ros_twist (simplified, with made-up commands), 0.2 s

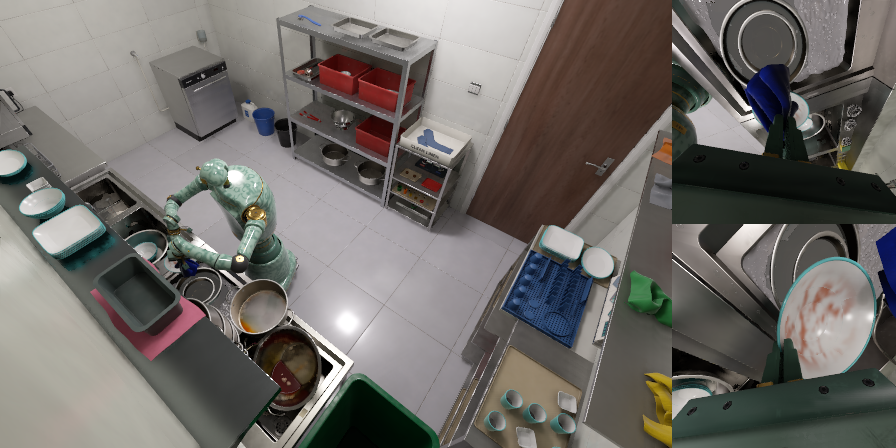R 486 -71 897, 31 32 -90, 28 87 40, 2. L 519 136 1053, 10 -38 -92, 89 -38 25, 5. Base. Camera 619 1387 2499, -46 -46 -76, -71 70 1

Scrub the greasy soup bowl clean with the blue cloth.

right_twist: {linear: {x: -0.017, y: 0.207, z: -0.006}, angular: {x: -0.03, y: -0.12, z: -0.17}}
right_gripper: {position: 0.000}
left_twist: {linear: {x: -0.018, y: -0.050, z: 0.029}, angular: {x: -0.21, y: 0.10, z: 0.24}}
left_gripper: {position: 0.004}
cmd_vel: {linear: {x: 0.000, y: 0.000}, angular: {z: 0.00}}
